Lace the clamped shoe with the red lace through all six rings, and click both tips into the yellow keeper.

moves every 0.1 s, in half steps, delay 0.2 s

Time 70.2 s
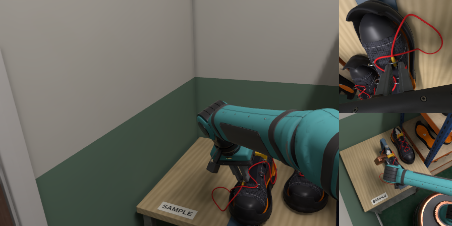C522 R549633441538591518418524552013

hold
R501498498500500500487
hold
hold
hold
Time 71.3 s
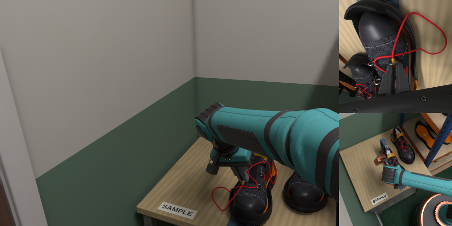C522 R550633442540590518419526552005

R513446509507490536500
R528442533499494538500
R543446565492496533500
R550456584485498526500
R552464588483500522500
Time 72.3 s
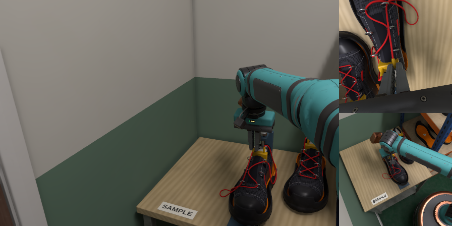C522 R562619462508599514412500548005

hold
hold
R499498497500500500510
R499498497500500500508
hold
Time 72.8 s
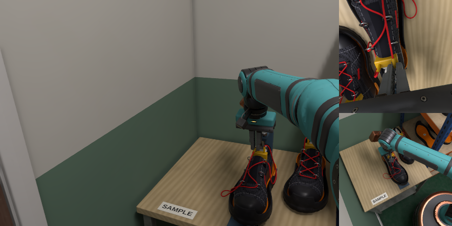C522 R564621464508599514412500547005

hold
R501496496499500502504
R493494486492500504500
R487492472484500509500
R483492464481500511500
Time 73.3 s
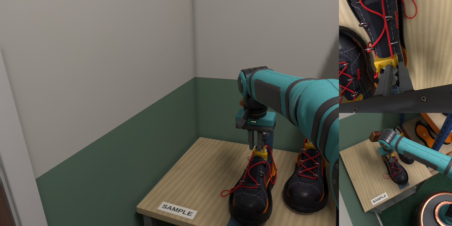C522 R564621464508599514412500547015

R483492464479500513500
R488494475484500509500
R493496486
hold
hold
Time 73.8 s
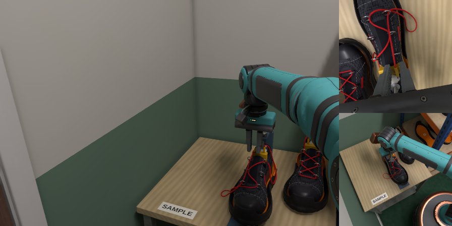C522 R561620459501600502412500547017

hold
R501504496500502500497
R501508496500502500497
R501508496
hold
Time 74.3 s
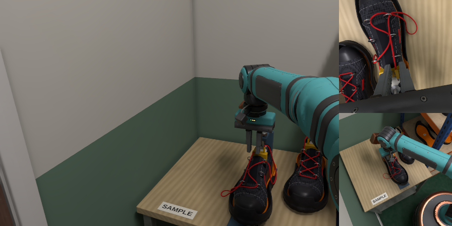C522 R560620458500600500412500548014

hold
R501498498500500500486
hold
hold
hold
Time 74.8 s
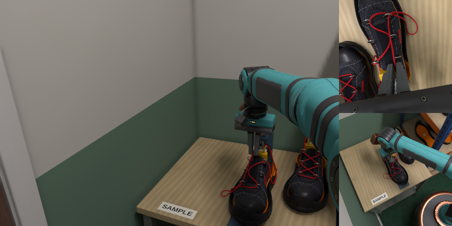C522 R560621458500600500412500548005

R498496496
R496486488
R492478473
R487478443503502499500
R483488418504502498500
R480498397507504497500
R481504393507504497500
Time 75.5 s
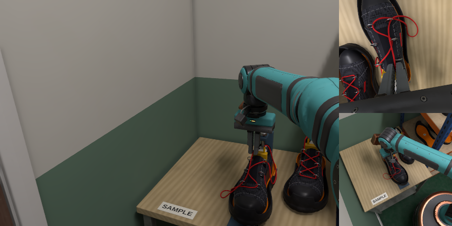C522 R559619455500600500412500548005

R484512405507502497500
R490520428505502496500
R499534458
R506542480
R510546492
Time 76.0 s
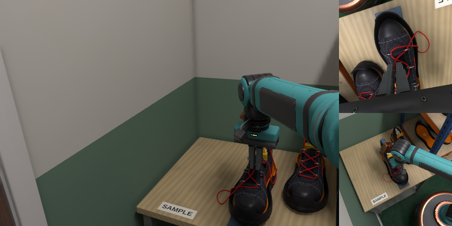C522 R556621435503600505413500550005

R509542497503500499500
R507526497
hold
hold
hold
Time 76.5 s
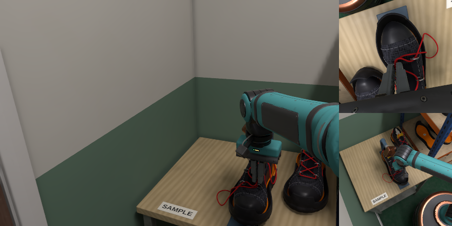C522 R557630433504600506414500551005

R505498503504500498500
R509500508508498496500
R511502512516496491500
R512502515523492487500
R512500515526490486500
R512498515523488487500
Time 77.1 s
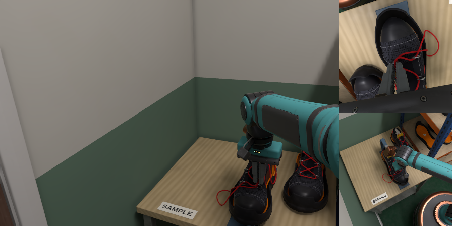C522 R558631434506599510413500550005

R512496518521490490500
R512498518517490492500
R508496513513494495500
hold
hold
